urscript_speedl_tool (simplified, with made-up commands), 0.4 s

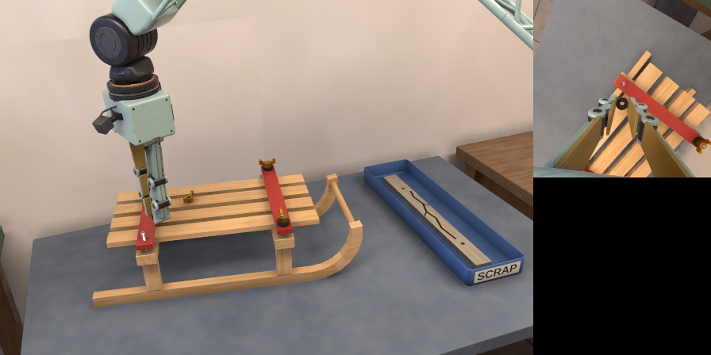R -249 545 921, 1 100 0, -60 1 80, 24. Base. Camera 764, -3 47 88, 100 5 0

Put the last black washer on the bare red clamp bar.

speedl(in_tool([0.078, -0.001, 0.017, 0.00, 0.00, -0.85]), a=5)
rq_move(255)
set_base([0.000, 0.000, 0.000])
